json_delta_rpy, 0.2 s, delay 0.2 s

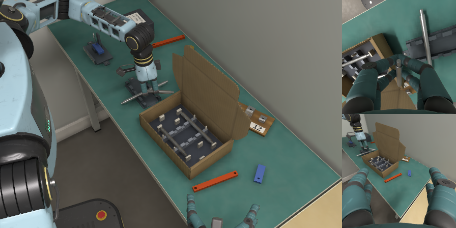R 424 -340 1086, 52 77 -38, 85 -52 10, 112, tips 19 -66 131, 19 66 131, -19 66 131, -19 -66 131. L 425 193 894, 6 -11 -99, 11 99 -10, 0, tips 19 2 128, 19 -4 127, -19 -10 131, -19 11 131. Base. Camera 232 -585 1777, 20 59 -78, 94 -33 -1

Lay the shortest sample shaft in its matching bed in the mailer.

{"left": {"position": {"x": 11.0, "y": -19.2, "z": -0.1}, "rotation": {"roll": -0.2, "pitch": -2.1, "yaw": -10.7}}}
